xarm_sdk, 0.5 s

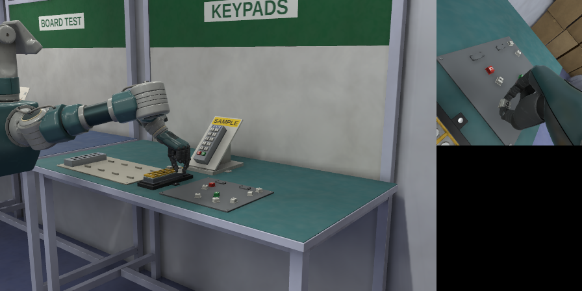R 499 -307 897, 4 -6 -100, 38 -92 7, 3, tips 15 34 124, 16 59 125, 7 45 64, -10 42 57, -22 41 52. Base. Camera -648 -1428 1300, 76 63 -20, 64 -77 0
arm.set_servo_cartesian([499.1, -307.5, 897.1, 175.8, -0.5, 22.3])
arm.set_gripper_position(25)
arm.move_thumb(15.1, 33.9, 123.8)
arm.move_index(16.2, 59.0, 125.3)
arm.move_middle(6.8, 44.5, 63.6)
arm.move_ring(-9.8, 41.6, 56.6)
arm.move_little(-21.8, 41.0, 51.6)
base.move(0.0, 0.0, 0.0)

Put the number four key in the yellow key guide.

arm.set_servo_cartesian([537.5, -246.4, 910.0, 166.7, -0.8, 65.1])
arm.set_gripper_position(0)
arm.move_thumb(17.1, 43.9, 120.8)
arm.move_index(17.8, 48.6, 121.7)
arm.move_middle(6.8, 44.4, 63.5)
arm.move_ring(-10.8, 42.8, 55.5)
arm.move_little(-21.4, 41.0, 51.6)
